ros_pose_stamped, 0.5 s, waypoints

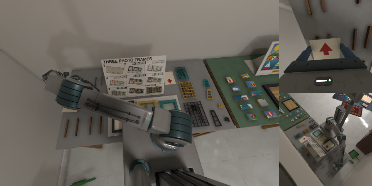R 405 581 58, 1 0 -100, -10 -100 0, 99. Base. Head -6 62. Camera -12 144 797, 47 -5 -88, -10 -99 0
pose: {position: {x: 0.4052, y: 0.5806, z: 0.0582}, orientation: {x: -0.999, y: 0.049, z: -0.003, w: 0.001}}
gripper: {position: 0.0990}
base: {forward: 0.0000, left: 0.0000, turn_left: 0.000}
head: {pan: -0.103, tilt: 1.083}

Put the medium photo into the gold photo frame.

pose: {position: {x: 0.4049, y: 0.5808, z: 0.0583}, orientation: {x: -0.999, y: 0.049, z: -0.004, w: 0.002}}
gripper: {position: 0.0890}
base: {forward: -0.1353, left: -0.0001, turn_left: 0.001}
